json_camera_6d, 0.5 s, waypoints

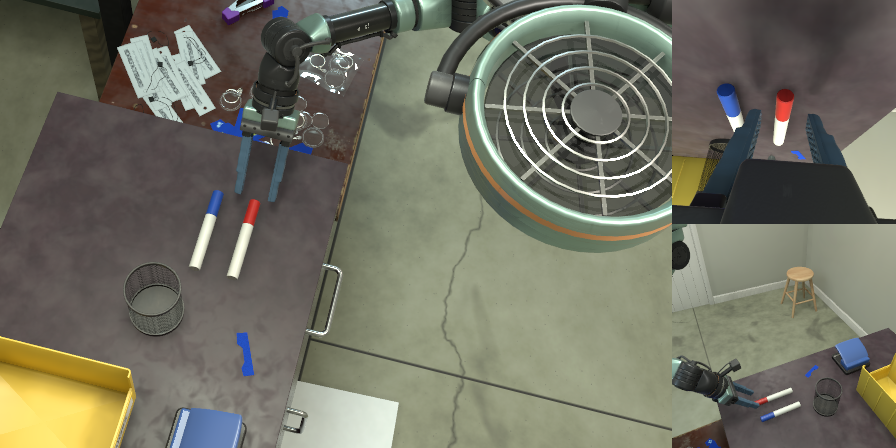R -124 -55 1544, -21 86 46, 97 24 0, 42. Camera 1434, 9 -41 -91
{"arm": {"position": [-0.124, -0.055, 1.544], "rotation": [0.115, -0.444, 0.889, 0.971, 0.241, -0.005], "gripper": 0.042}}

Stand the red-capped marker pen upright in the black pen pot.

{"arm": {"position": [-0.132, -0.023, 1.560], "rotation": [0.115, -0.443, 0.889, 0.970, 0.243, -0.005], "gripper": 0.034}}
